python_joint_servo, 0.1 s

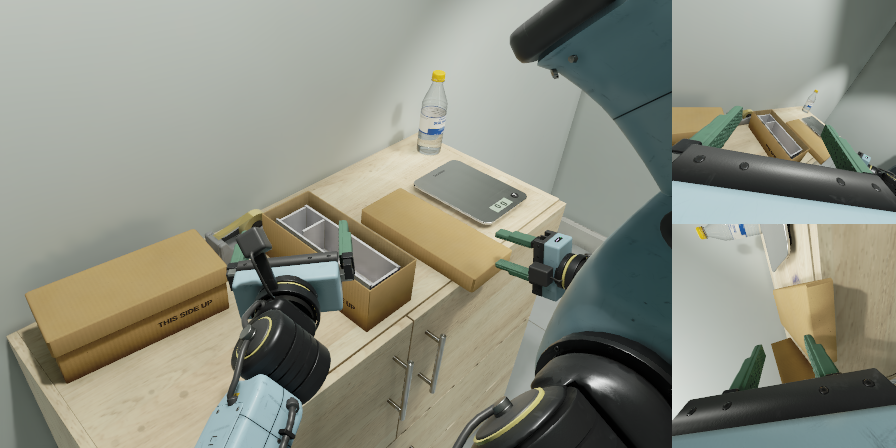R joints -38 35 -2 131 -41 -25 -20, 357 -316 81, 97 1 -23, -23 1 -97, 55. L joints 27 69 -33 144 29 -26 -126, 410 145 329, 72 -69 -11, -67 -72 15, 110. Torso joints 362. Camera -23 504 782, 56 -56 -61, -69 -72 2
right.servo_j([-0.672, 0.615, -0.039, 2.282, -0.718, -0.435, -0.341])
right.gripper.move(0.055)
left.servo_j([0.470, 1.211, -0.579, 2.507, 0.498, -0.453, -2.194])
left.gripper.move(0.110)
torso.move(0.362)

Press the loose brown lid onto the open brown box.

right.servo_j([-0.693, 0.370, 0.062, 2.194, -0.958, -0.164, -0.269])
left.servo_j([0.472, 1.212, -0.579, 2.508, 0.500, -0.455, -2.194])
